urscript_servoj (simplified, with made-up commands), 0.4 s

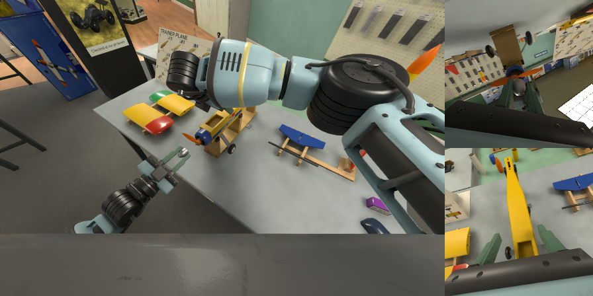R joints 120 -4 -97 70 -119 98 109, 609 8 198, 50 -36 -78, -59 -81 0, 76. L joints 15 33 -21 131 -158 16 154, 453 129 131, 81 -59 -1, 51 70 50, 25. Torso joints 425. Base. Head 0 53. Camera 178 0 525, 60 0 -80, 0 -100 0
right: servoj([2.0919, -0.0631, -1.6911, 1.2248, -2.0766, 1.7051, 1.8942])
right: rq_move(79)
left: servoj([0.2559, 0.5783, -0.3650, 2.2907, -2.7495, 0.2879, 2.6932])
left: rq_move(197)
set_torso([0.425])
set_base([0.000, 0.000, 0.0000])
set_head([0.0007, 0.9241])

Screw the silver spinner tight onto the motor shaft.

right: servoj([2.0933, -0.0625, -1.6906, 1.2264, -2.0765, 1.7062, 1.8947])
left: servoj([0.2921, 0.4706, -0.3744, 2.2501, -2.6932, 0.3260, 2.5801])
left: rq_move(254)
set_base([0.000, 0.000, -0.0001])
